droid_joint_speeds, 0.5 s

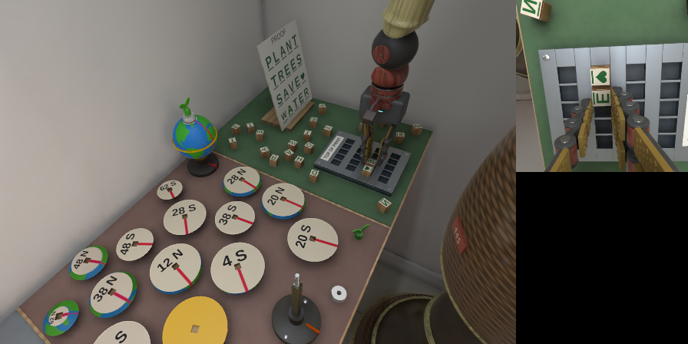R joints 43 21 54 98 -3 10 72, 316 -268 48, -5 3 -100, 93 -37 -5, 21. Torso joints 375. Base. Camera 438 338 602, 21 -66 -72, -97 -21 -8

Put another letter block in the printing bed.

[0.00, 0.01, 0.00, -0.01, 0.00, -0.01, 0.00, 0.73, 0.000, 0.000, 0.000, 0.000]
